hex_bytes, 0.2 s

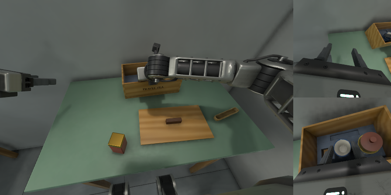R 9 340 429, -11 71 70, 99 0 16, 55. L -355 258 306, 18 65 74, 97 0 -23, 64. Base. Head -9 49. Camera 416, 0 75 66, 100 0 0

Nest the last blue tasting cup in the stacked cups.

7CF7FD82A8008008008E58008008008008008006B9800800800800800
